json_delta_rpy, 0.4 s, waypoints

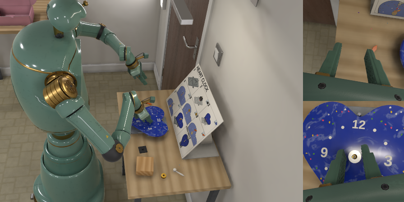R 451 -72 58, 51 15 -85, 29 -96 0, 27. L 464 166 120, 54 -6 -84, -12 -99 0, 40. Base. Camera 185 -1157 1252, 17 70 -69, 98 -17 7

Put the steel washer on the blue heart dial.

{"right": {"position": {"x": -3.0, "y": -0.8, "z": 3.5}, "rotation": {"roll": -0.1, "pitch": 0.1, "yaw": 0.0}, "grip": 0.33}, "left": {"position": {"x": 0.1, "y": -0.1, "z": 0.1}}, "base": {"forward": -0.1, "left": 0.0, "turn_left": 0.0}}
